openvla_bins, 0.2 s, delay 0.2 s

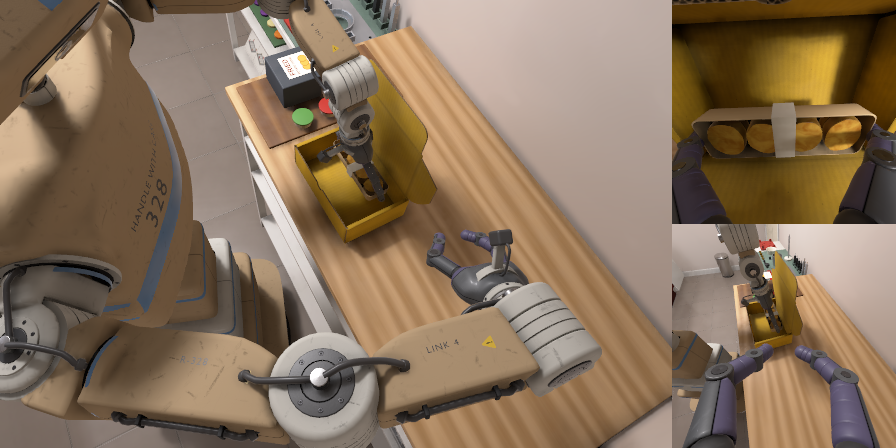R 177 22 664, -17 -47 86, 98 -11 13, 25, tips 0 -21 146, 0 21 147. L 57 -130 1033, 12 34 93, -49 -80 35, 126, tips 0 92 134, 0 -92 135. Base. Camera 936, 6 -44 -90

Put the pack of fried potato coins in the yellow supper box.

128 128 128 128 128 128 50 128 128 128 128 128 128 127 135 142 128 128 128 255 128 128 128 128 128 128 128 128 128
